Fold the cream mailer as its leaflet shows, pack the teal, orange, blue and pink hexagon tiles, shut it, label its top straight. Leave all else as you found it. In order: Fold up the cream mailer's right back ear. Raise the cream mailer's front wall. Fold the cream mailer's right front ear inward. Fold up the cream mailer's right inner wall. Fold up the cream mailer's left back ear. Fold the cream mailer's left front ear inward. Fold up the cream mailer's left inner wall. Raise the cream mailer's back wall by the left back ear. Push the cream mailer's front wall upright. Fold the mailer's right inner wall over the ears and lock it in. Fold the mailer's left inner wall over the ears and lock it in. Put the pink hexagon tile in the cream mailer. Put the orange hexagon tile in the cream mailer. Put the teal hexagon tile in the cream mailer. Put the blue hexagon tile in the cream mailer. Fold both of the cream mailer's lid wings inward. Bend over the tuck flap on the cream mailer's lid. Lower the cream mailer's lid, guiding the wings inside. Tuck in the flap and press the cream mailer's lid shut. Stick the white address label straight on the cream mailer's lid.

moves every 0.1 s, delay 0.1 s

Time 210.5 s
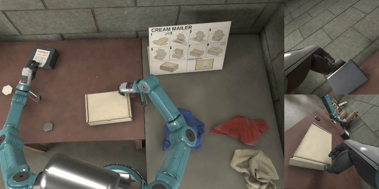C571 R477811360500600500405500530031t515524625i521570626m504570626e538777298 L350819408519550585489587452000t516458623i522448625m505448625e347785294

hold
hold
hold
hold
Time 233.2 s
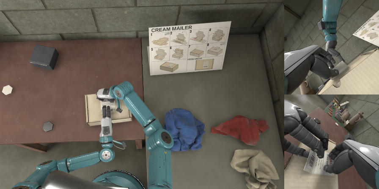C571 R449820356501600501404500530032t516523625i521570625m505570625e513776294 L451815340492550586505587450022t515473625i521436625m504436626e385811266

Rt499506499 Lt500498499
Rm500502501
L500501500t500499500
Rm499502501 Lt500499501
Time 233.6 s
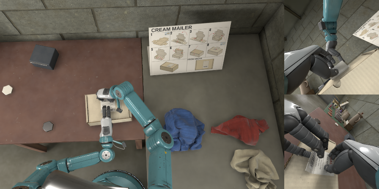C571 R448820356500600501404500530030t515525624i521570625m505570625e513777294 L451814340492550586505587450020t515471624i521436625m504436626e385811266

L500501499
Rt500502499 L500500499t500499500
Rt500501500i500500501 L500500499
Rt501500500
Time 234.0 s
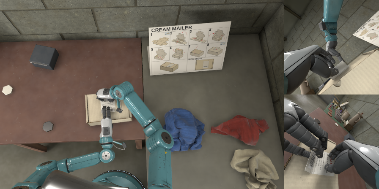C571 R448820356500600501404499529028t514527624i521570625m504569625e513777294 L451814339492550586505587450019t515470625i521436625m504436626e385811266

hold
Rt501499500m500503501
Ri500502500
hold
Rt501499501
Rt501498501m500503502 L500501501
Ri500502501 L500501502
Rt502497501
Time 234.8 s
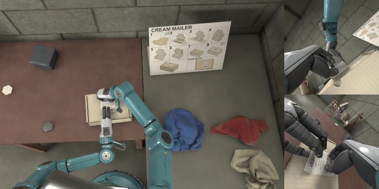C571 R448820356499600501404499529028t514526624i521569625m504570625e513777294 L451814339492550586505587450019t515470624i521436625m504436626e385811266

Rt502497501
Rt502496501m501503502
Ri501503501
Rt502495501i501503500m501504501 L500501500
Ri500504500m500504501 L500500498499500500500
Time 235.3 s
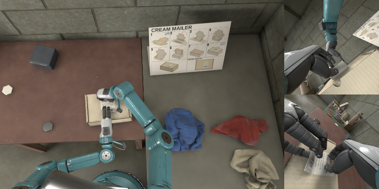C571 R448820356499600501404499529028t515526624i521569626m504569625e513777294 L451814339492550586505587450019t515470624i521436625m504436626e385811266

L500499497497500500500
Rt501494501 L500499496496500499500
L501499496495500499500
Rt502493501m500504502 L501499495494500499500
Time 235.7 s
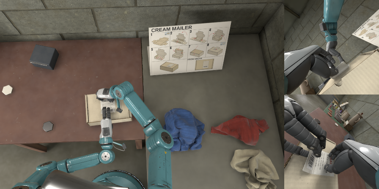C571 R448820356500600501404499529029t515526624i521570625m504570625e513777294 L451814338492553584505585447019t515470624i521436625m504436626e385811265

L501498497495500500500
L500499499497500500500
Rt502492501
Rm499505502
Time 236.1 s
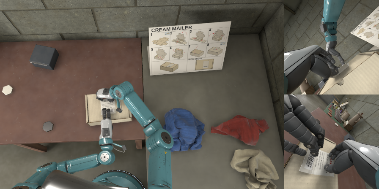C571 R448820356500600501404499529030t515525624i521571625m504569625e513777294 L451814336492559581505581442019t515470624i521436625m504436626e385812264

hold
L501500497497500500500
Rt502493501i500501501m500506502 L501498490491500499500
R503507499 L494494487490502501500t500506500i500495500m500494500
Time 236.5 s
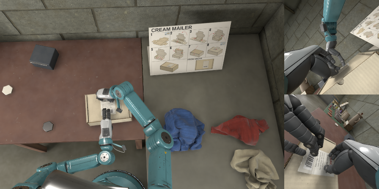C571 R448820356500600501404499529032t515523624i521571625m504569625e513777294 L451814334493561579506579439019t515470624i521436625m504436626e386812262

R503500499 L480490490493506507500t500511500i500489500m500489500
R503496494t501497500i500499499 L469489493496510511500t500516500i500484500m500485500e457493504
R503493484t499503500i500498499m500503501 L466488492496511513500t500517500i500483500m500483500
R503496479t499506499m500498499 L467487491497511513500t500518500i500483500m500483500
